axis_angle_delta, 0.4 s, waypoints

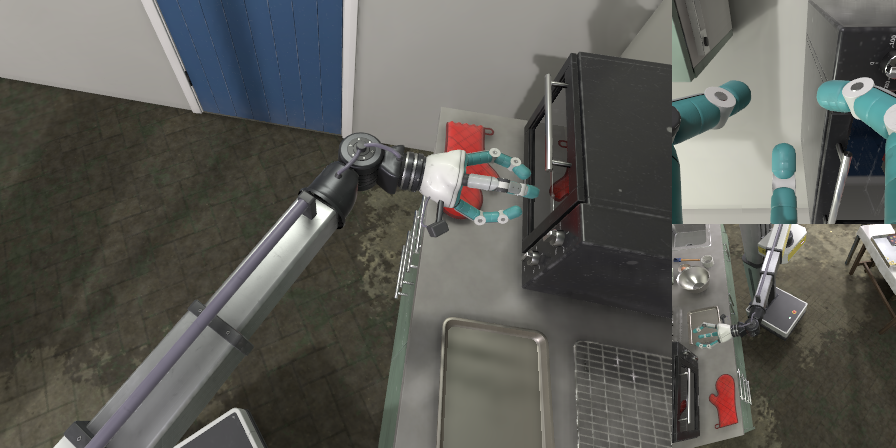R 165 -901 1230, -71 -71 -1, 36 -35 -86, 49, tips 0 -33 147, 28 16 146, -28 16 146. Camera 47 -498 1765, 37 -23 -90, -54 -84 0

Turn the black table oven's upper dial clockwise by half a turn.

position: 0.1 -0.1 -9.7; gripper: 4.9; index: 0.0 0.0 0.1; middle: 0.0 0.0 0.0
